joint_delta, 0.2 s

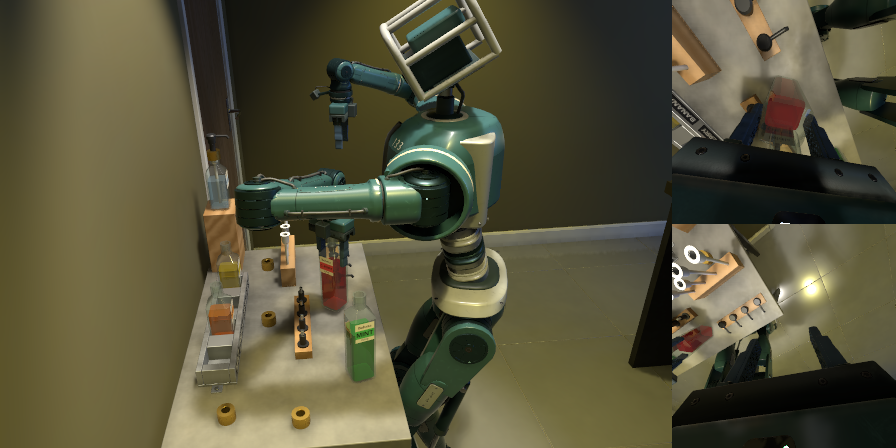R joints 106 79 -82 121 105 -108 44, 341 -344 334, 1 0 -100, 0 -100 0, 68. L joints 91 19 -104 125 83 -78 -8, 287 24 144, 0 -1 -100, -91 40 0, 58. Torso joints 441. Base. Camera -13 1154 821, 22 -87 -45, -97 -23 -3

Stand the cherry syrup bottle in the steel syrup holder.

L500500500500500500500487 B500500500
